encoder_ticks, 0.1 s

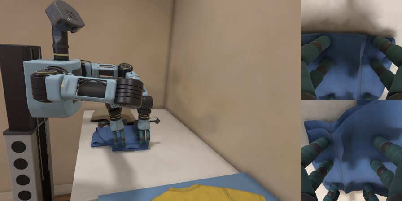R joints 92 19 -114 124 67 -70 15, 320 -9 25, 17 5 -98, -11 99 4, 58, tips 18 -37 131, 19 36 131, -19 36 131, -19 -36 131. L joints 93 10 -114 87 -86 69 -8, 442 2 21, 0 3 -100, 11 -99 -3, 57, tips 19 37 131, 19 -37 132, -19 -36 131, -19 36 131. Torso joints 649. Base. Camera 304 -890 492, 18 95 -26, 98 -17 7
3095,2259,749,3460,2810,1254,2219,58,18,-37,131,19,36,131,-19,36,131,-19,-36,131,3104,2165,756,3043,1066,2834,1960,57,19,37,131,19,-37,132,-19,-36,131,-19,36,131,649,0,0,2048

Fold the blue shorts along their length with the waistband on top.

3097,2267,746,3464,2808,1255,2217,67,19,-41,131,19,42,131,-19,39,131,-19,-39,131,3102,2160,757,3036,1067,2834,1958,64,19,40,132,19,-40,132,-19,-43,131,-19,41,131,648,0,0,2048
